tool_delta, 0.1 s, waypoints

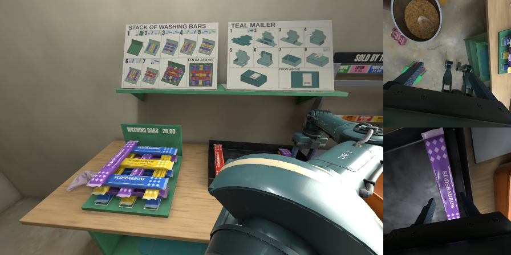R 541 406 504, 1 100 1, 99 -1 -16, 59. L -454 146 -53, 0 100 0, 57 0 82, 110. Base. Head -55 26. Camera 507, 0 44 90, 100 0 0

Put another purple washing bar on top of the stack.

R499500510 B500500500 E503500
